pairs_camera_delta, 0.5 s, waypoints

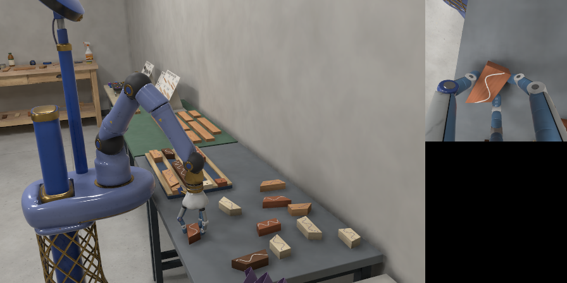R -57 310 1524, 3 95 32, 99 -8 15, 50, tips 0 -41 151, 26 15 150, -24 15 150. Base. Camera 807, -3 -95 -32

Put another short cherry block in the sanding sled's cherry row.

position x=-2 y=-50 z=-10 rotation rx=+0.0 ry=+0.0 rz=-0.1 grip=-15 thumb thumb_x=+0 thumb_y=+6 thumb_z=-1 index index_x=-2 index_y=-3 index_z=-1 middle middle_x=+2 middle_y=-4 middle_z=-1 | base forward=+0 left=+0 turn_left=+0.0
